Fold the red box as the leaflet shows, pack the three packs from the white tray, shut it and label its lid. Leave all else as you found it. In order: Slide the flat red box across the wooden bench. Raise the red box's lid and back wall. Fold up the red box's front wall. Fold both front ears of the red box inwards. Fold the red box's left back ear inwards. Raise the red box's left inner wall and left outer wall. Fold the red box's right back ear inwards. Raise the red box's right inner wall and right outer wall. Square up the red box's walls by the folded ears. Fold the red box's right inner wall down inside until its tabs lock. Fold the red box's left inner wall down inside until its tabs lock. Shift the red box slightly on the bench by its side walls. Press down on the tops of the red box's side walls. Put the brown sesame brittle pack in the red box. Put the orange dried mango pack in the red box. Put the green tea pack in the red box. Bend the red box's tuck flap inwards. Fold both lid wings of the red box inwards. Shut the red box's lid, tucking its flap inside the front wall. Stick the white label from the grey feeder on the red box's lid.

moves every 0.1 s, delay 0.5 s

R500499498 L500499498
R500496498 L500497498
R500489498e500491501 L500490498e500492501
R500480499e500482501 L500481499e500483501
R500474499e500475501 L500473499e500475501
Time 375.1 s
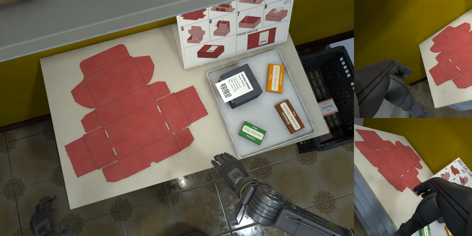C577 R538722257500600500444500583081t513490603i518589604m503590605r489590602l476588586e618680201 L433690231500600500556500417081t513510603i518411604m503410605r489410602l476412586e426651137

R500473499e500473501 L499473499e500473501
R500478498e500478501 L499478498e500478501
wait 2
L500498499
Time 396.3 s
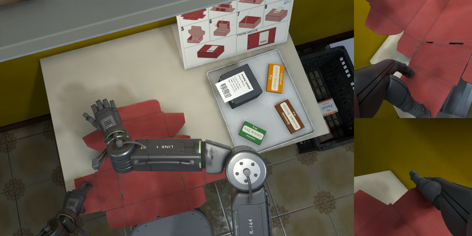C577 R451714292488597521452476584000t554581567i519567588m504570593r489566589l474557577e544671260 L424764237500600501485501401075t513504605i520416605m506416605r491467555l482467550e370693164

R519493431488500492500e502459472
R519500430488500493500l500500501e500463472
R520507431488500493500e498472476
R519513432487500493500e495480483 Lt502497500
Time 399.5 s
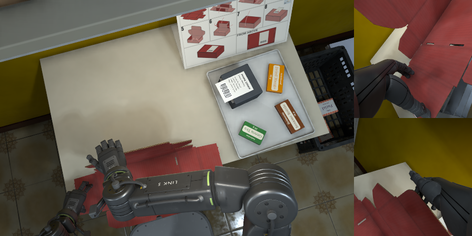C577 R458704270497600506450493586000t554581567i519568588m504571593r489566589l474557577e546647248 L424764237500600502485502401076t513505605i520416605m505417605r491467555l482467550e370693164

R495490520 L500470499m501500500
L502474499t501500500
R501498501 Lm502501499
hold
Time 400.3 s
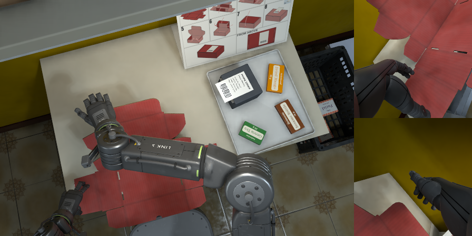C577 R450700296490598518451479585000t554581567i519568588m504571593r489566589l474557577e540653251 L424756237500600500486501401077t512505604i520416605m505416606r491467555l482467550e370691161

hold
R502500499
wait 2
R502499499
hold
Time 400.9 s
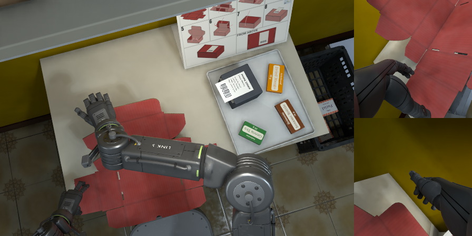C577 R450700296490598519451479585000t554581567i519568588m504571593r489566589l474557577e540653252 L424755237500600500486500401076t513505604i520416605m505417605r491467555l482467550e370691161

hold
B496500499
B485501496
B470503492
B456505488
B447506486
B444506486
B447505487
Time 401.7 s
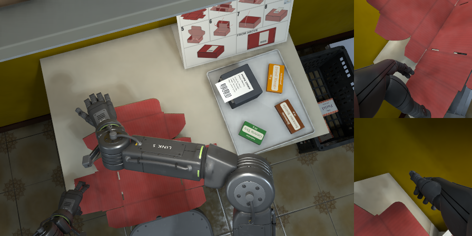C577 R451701295490598518452479585000t554581567i519568588m504571593r489566589l474557577e542653249 L424756236500600500486500401076t513505604i520416605m505417605r491467555l482467550e370691159

B456504488
R501502503 B469503491
B485502496
hold
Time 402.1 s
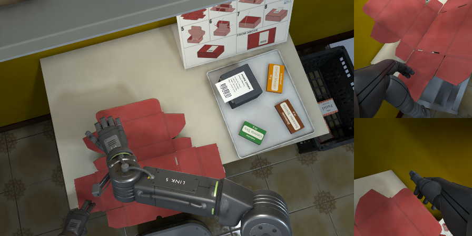C577 R461699274490598519455478587000t554581567i519568588m504571593r489566589l474557577e549653226 L432755216500600500482501402076t513505604i520416605m505417605r491467555l482467550e374691143

hold
hold
hold
hold
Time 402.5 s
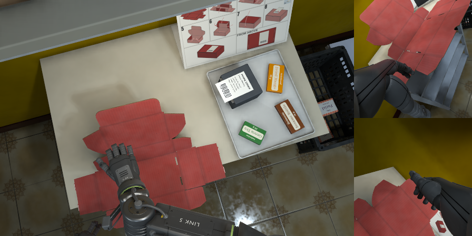C577 R467700261491598520457478588000t554581567i519568588m504571593r489566589l474557577e553653212 L436755204500600501479501402076t513505604i520416605m505417605r491467555l482467550e376691133

hold
hold
hold
Rt504495503i500501504m500500501
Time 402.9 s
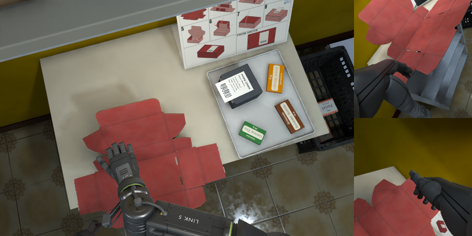C577 R466700263491598519457479588000t554581567i519568588m504571593r489566589l474557577e553653212 L435755205500600500479500402076t513505604i520416605m505417605r491467555l482467550e376691133

Rt510475517i500507512m500504505r500493498l500498499
Rt501449531i500516516m501510509r501479489l502491496
Rt473428535i501518511m501516510r502471479l505481488
Rt455432522m501514507r503477472l507478480
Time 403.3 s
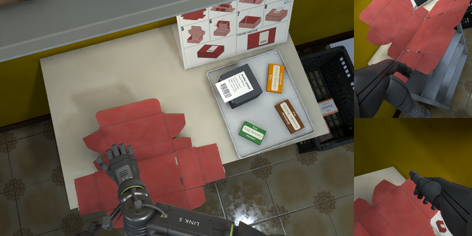C577 R466700263491598519457479588000t554581567i519568588m504571593r489566589l474557577e553653212 L435755205500600500479500402076t513505604i520416605m505417605r491467555l482467550e376691133

Ri500505500r502488477l508485481
Rt478476498i500502500r501496487l506494487
Rl502498493
Rt493495499r500499498l501500496
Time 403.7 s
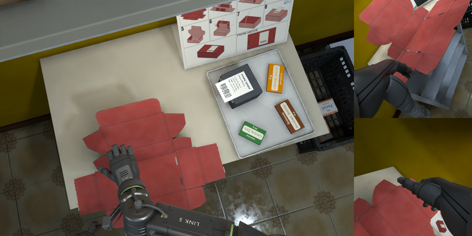C577 R466700262491598519457479588018t562549589i519580603m504578600r489552583l475552574e553653212 L436755205500600500479500402076t513505604i520416605m505417605r491467555l482467550e376691133

hold
R503501499500498500500t496509501i500496501m500496500 L502499500501500500500t500494500i500504500m500504500
R508508499499493499500t498512501i500491501m500490500l500500499 L507499501504501499500t500489500i500510500m500510500
R514516500498487498500t499513501i500488501m500487500 L512499502506502498500t500487500i500512500m500512500
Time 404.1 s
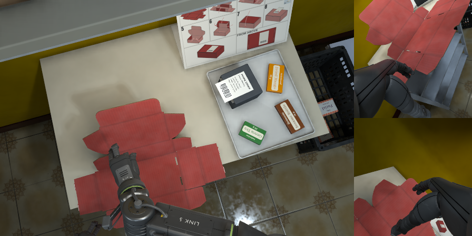C577 R466700262491598519457479588081t518491604i520590604m505589605r492534557l482533553e553653212 L436755205500600500479500402076t513505604i520416605m505417605r491467555l482467550e376691133

R519523500497483497500t500503502i500498501m500498501 L517499503509503497500t500497500i500501500m500501500
R522527500497479497500i500496501m500496501 L520499504511504497500t500485499i500506500m500507499r500499499l500500499
R522529500496478496500t500508500i500487499m500488500 L522500505512504497500t500497500i500503500m500503500r500499500l501500500
R523530500496477496500t500505499i500491499m500492500 L523500505512504496500t500488500i500506500m500506500r500500499
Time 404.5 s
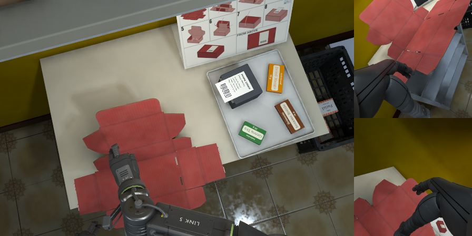C577 R467701262491598519455479587078t513495604i520585605m505585605r492534555l482533551e554654212 L436755205501600501479501402067t513500604i520421605m505421605r491467555l482467550e376691133

R523530500496477496500t500502498i500500498m500499499e523525507 L523500505511505495500t500503501i500502500m500501501r500500501
R523530500496477496500i500506500e521526506 L523499505511505494500t500503500
R522530500496477497500i500504500e518528506 L523499505512506495500
R521531501496477497500t500499500 L522500505513505495500
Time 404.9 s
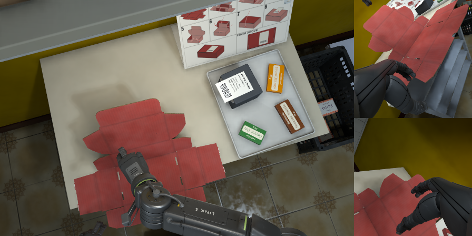C577 R473709263491599514437484576062t513501606i520575607m505576606r492533555l482533550e563660215 L442755207504599512476513404046t513488604i520429605m505429605r492466555l482467550e377693135

R519532501497477497500m500501500 L522501505514504496500
R516533501497477497500 L523503505514503496500
R514535501498477497500 L525506505514502497500
R511536501499477497500 L527510505514501497500e510524523
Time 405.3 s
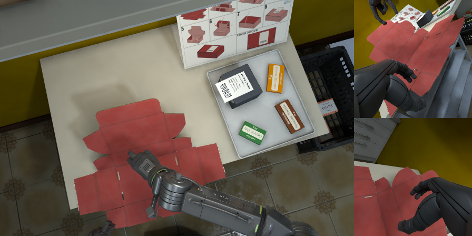C577 R480719263493600507419491558059t513503604i520575605m505575605r492533555l482533550e570668217 L449755209510597524472526408047t513490604i520431606m505430606r492466556l483467550e377696138

R508538502499476498500 L529515505513501496500
R505539502499476498500 L530519505513502495500
R503541502500476499500 L529521506512502495500
R502543501500477499500 L524519508511502496500
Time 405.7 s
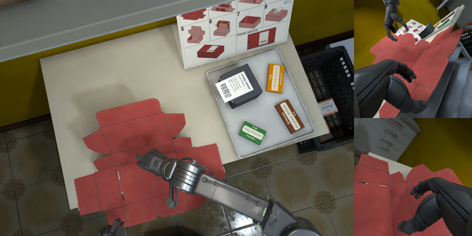C577 R485729263496600502408495538060t513503605i520575605m505576605r492533555l482533550e574676218 L455756211514592536469539413048t513491604i520431606m505430606r492466556l483467550e378700141

R502546501500478499500e479532502 L516513512
R502547501500481499500 L508507516505501498500
R501543501501487499500 L501502518
R501536500501492499500 L498501515
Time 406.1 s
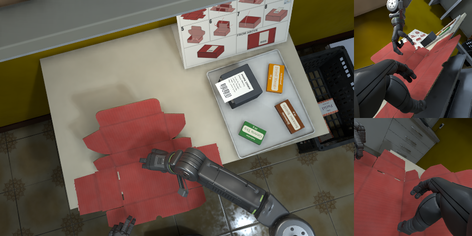C577 R487743264498600500400498509060t513503605i520575605m505576605r492533555l482533550e571691221 L466761215519584550470554421048t513491604i520431606m505430606r492466556l483467550e383712150

R500526499 L498499510
R501517499
hold
R501506499
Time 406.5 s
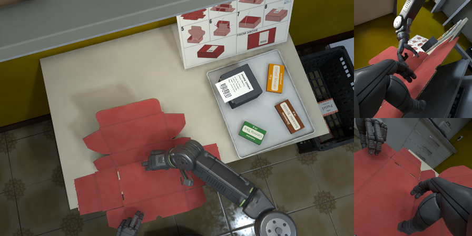C577 R488756265499600499401499489060t513503605i520575605m505576605r492533555l482533550e566699221 L470765219522580556471560425048t513491604i520431606m505430606r492466556l483467550e386717153

hold
hold
Rm501501501 Lt499500501
hold
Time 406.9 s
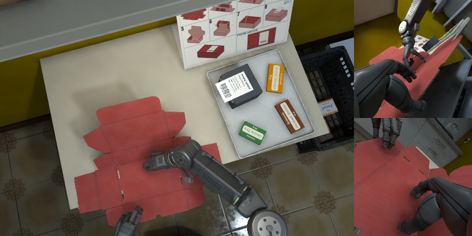C577 R488764265500600500401500484060t513503604i520575605m505575605r492533555l482533550e562705221 L469765222522580556471560426048t513491604i520431606m505430606r492466556l483467550e387717154

Ri500501500
L500501501
Ri500501500 Lt499498500
hold
Rm501502502
Rt499501500 Lt499497499
hold
L501498500
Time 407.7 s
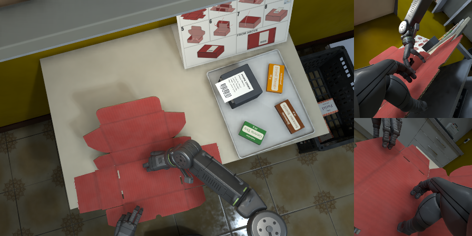C577 R488764265500600500401500484060t513502604i520575605m505575605r492533555l482533550e562705221 L469765222522580556471560426050t513492605i520431606m505430606r492466556l483467550e387717154

Rt499502500 L501491501498500501500
L500483504496500502500
Rm500503501 L499475508492500503500e499473513
L499472512489500505500e499464518
L499471517485500506500e502454524
Rm501503501 L499474520482501508500t499495500e507450527
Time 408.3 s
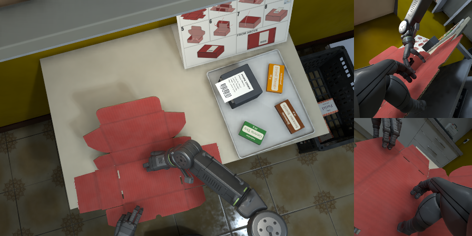C577 R488764265499600500401499484060t513502604i520576605m505575605r492533555l482533550e562705221 L469765222522580556471560426048t513491604i520431606m505430606r492466556l483467550e387717154

Ri500499500 L499478524480501509500t499493500
Rm502503501 L499482526479502509500t499491501
L498486528479502509500
L497490530480504509500t499490501
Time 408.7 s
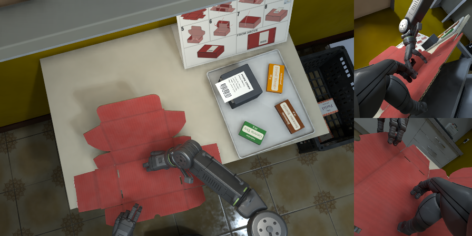C577 R488763265500600500401500484060t513503604i520576605m505575605r492533555l482533550e562705221 L468757225519586547469550420052t513495604i520431606m505430606r492466556l483467550e386707159

Rt499501501 L497495532481506509500t499490500
L497499534483508508500
L496503533487509507500t499491499e530472524
Rt499501500m502502501 L495506531491509505500e523489519
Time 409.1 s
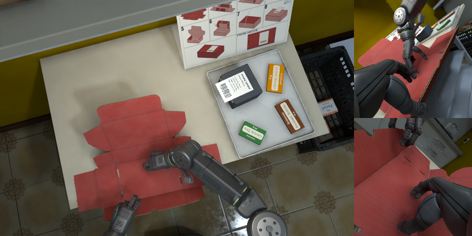C577 R488764265499600500401499484060t513503604i520576605m505576605r492533555l482533550e562705221 L467752231512595529464531412052t512495604i520431606m505430606r492466556l483467550e389695166

Ri500499500m501500501 L495508526495508503500e515502514
Rt500505500i500496500m500496500r500500499l500500499 L496508520497506502500e510506510
Rt500512500i500494501m500493500r500500497l501500498 L497505512499504501500
Rt500511500i500495500 L499501505t497493500
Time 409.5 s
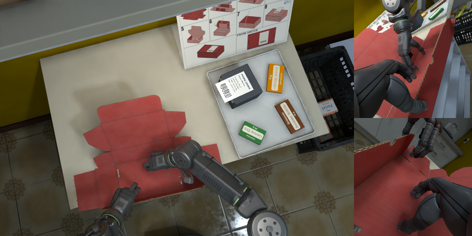C577 R488764265500600501401500484060t513504605i520575605m505576605r492533555l482533550e562705221 L466752241503600505455506411049t513492605i520431606m505430606r492466556l483467550e400678177

Rt500508500i500498500m501496500l501500498 L502497497e496505498
Rt500505500i500499500m500499500r500500498l501500498 L505494489500499500500
Rt501503500i500501500m500501500r500500498l500500498 L507492480500498500500t496495499
Rt500502500i500502500r500501498 L509492472500497500500t497496499
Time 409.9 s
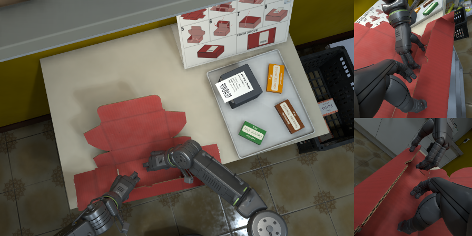C577 R488764265500600500401500484058t513504605i520573605m505576605r492533554l482533549e562705221 L464754247500600500448500414047t514490604i520431606m505430606r492466556l483467550e404678180

Rt500501500m500502500r500501499l500501499 L509496466502496499500t498498499
Rr500501501l500501500 L509499462504495498500
Ri500503500l500500501 L508501460507495496500t500500499
R500500499t501500500r500500502l500500502 L506499462508496495500t501501500
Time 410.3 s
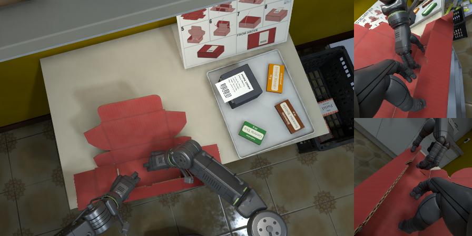C577 R488764265500600500401500484055t512505605i519572605m505573605r492533552l483533547e562705221 L465753245500600500449500414045t512488605i520431606m505430606r492466556l483467550e402679179

R500482499r500500502 L499493470506497496500t502504501
R501462498t501499500e508478502 L492487478503498498500t502504501e485496481
R504443496501502501500t500499500r500499502l500499502e515468502 L486483483501498500500
R510440491502505501500t500498500m500501500r500500502e525465499 L483482484501498501500
